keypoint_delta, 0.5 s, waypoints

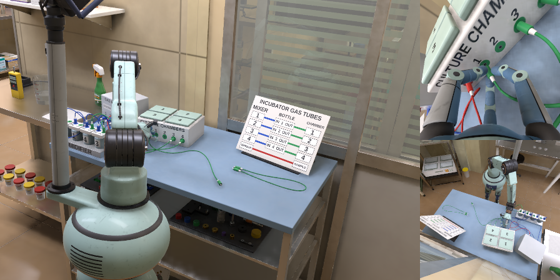R -230 857 1875, 41 51 76, -2 84 -55, 8, tips 0 -13 145, 9 6 145, -10 6 146. Base. Camera 897, 2 42 91, 100 -5 0

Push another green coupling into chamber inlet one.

R504502508500496502500504498t500514492i472490480m528489480 B500499500
